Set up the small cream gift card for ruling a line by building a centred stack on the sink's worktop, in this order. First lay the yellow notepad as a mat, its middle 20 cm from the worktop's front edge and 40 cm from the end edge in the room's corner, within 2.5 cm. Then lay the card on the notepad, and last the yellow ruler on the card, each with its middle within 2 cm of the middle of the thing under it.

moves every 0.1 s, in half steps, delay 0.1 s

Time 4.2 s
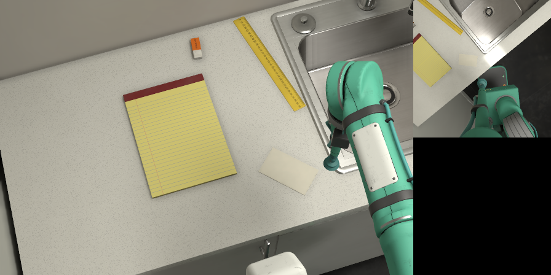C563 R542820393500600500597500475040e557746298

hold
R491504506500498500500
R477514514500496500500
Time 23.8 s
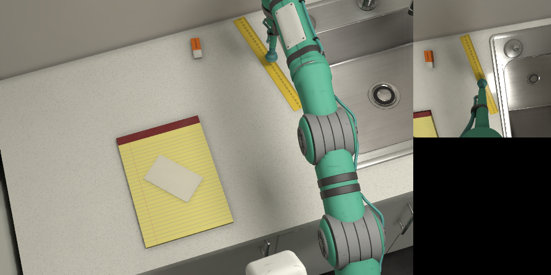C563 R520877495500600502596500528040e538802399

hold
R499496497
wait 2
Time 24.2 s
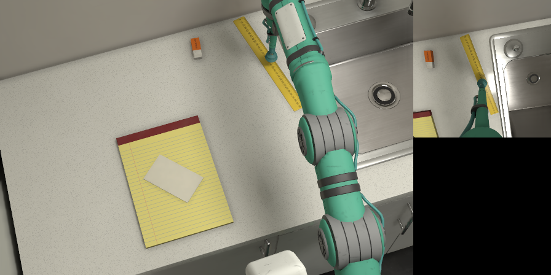C563 R520877495500600502596500528040e538802399

hold
R501510498500500500460
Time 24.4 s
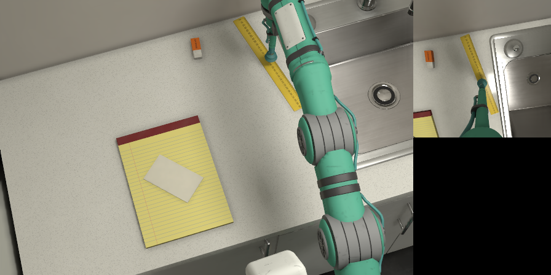C563 R520877495500600502596500528040e538802399

R500524500
R498532499
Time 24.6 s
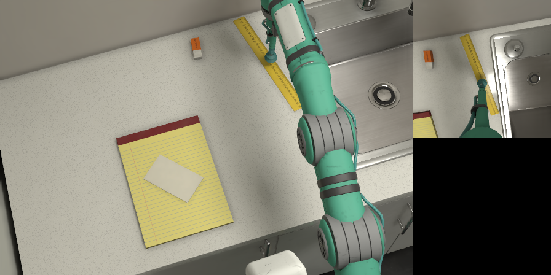C563 R520879495500600502596500528040e538802399

R498528499
R501522498
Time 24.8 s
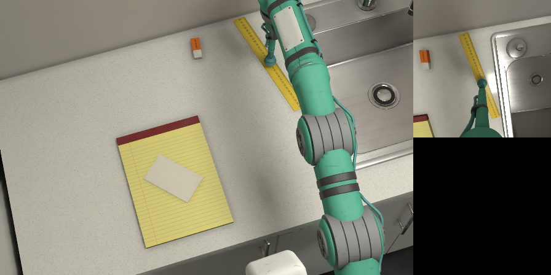C563 R519883495500600502596500528000e538803399

R503516499
R501506498
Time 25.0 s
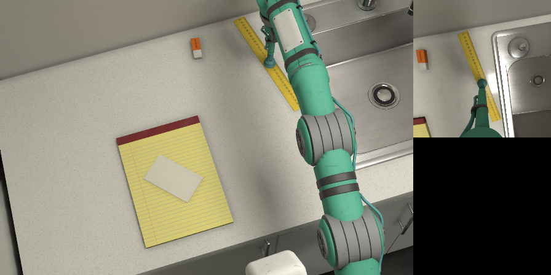C563 R519885495500600502596500528000e538804399

R501500498
hold
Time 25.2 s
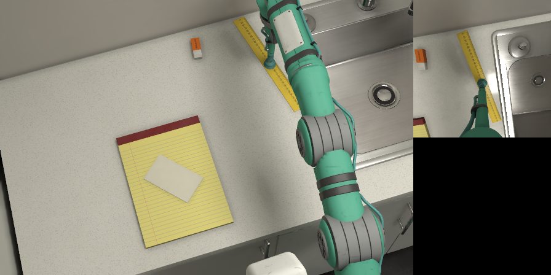C563 R519886495500600502596500528000e538804400

hold
hold
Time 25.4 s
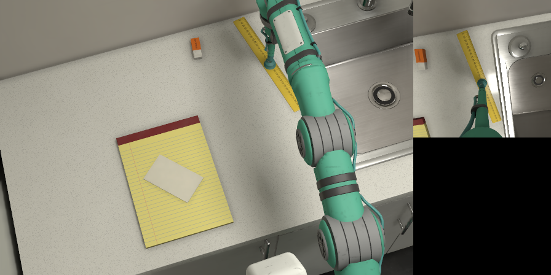C563 R519886495500600501596500528000e538804400

hold
R501500503
R501502506
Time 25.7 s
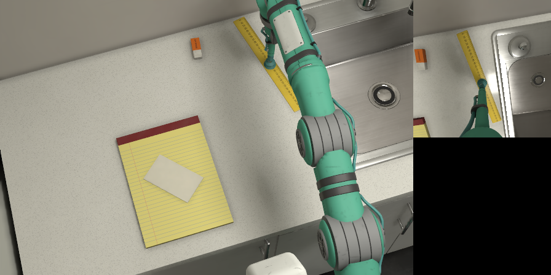C563 R519886495500600502596500528000e538804400

hold
hold
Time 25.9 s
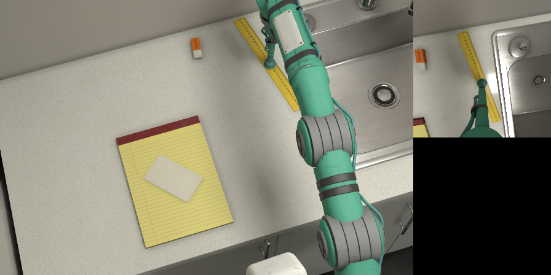C563 R519886495500600502596500528000e538805400

hold
R502486501
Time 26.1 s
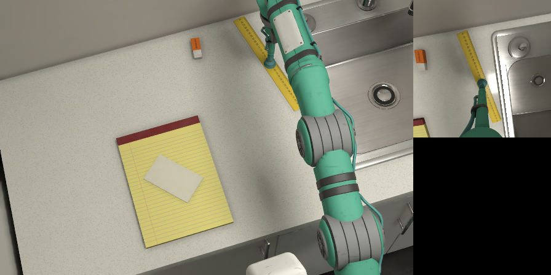C563 R519886495500600502596500528000e538805400

R498466499
R487444483
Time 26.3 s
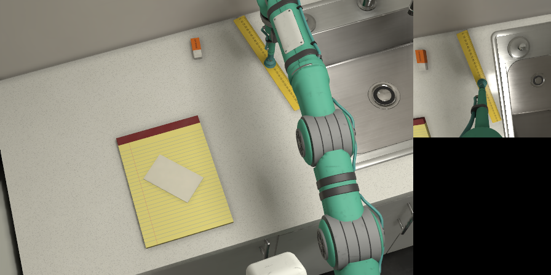C563 R520884495500600502596500528000e538805400

R473436464
R462454451
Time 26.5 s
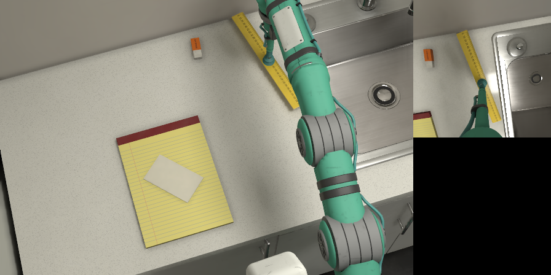C563 R517877493500600502596500528000e538801398

R458482443
R455496436
